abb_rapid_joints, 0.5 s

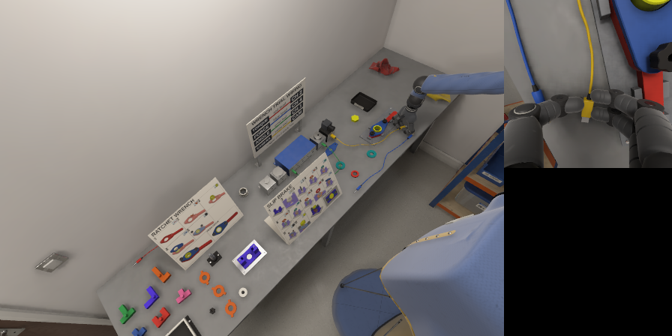R joints 79 58 -113 74 -56 1 114, 747 -640 802, 1 -1 -100, 100 -9 1, 8, tips 0 -17 157, 15 13 159, -15 15 159. Torso joints 871. Base. Camera 139 513 2245, 51 -14 -85, -47 -87 -14
MoveAbsJ [78.6,58.2,-113.2,74.3,-56.3,1.3,113.7], vmax, fine, tool0;
g_MoveTo 8.4;
Set_thumb [0.0,-17.1,157.5];
Set_index [15.2,12.9,158.8];
Set_middle [-15.2,14.8,159.4];
Set_torso [871.4];
Set_base [0.0,0.0,0.0];

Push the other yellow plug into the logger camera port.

MoveAbsJ [78.9,58.2,-113.2,74.5,-57.0,1.4,113.6], vmax, fine, tool0;
g_MoveTo 0.0;
Set_thumb [0.0,0.5,147.7];
Set_index [15.2,-0.8,152.1];
Set_middle [-15.2,-1.0,151.5];
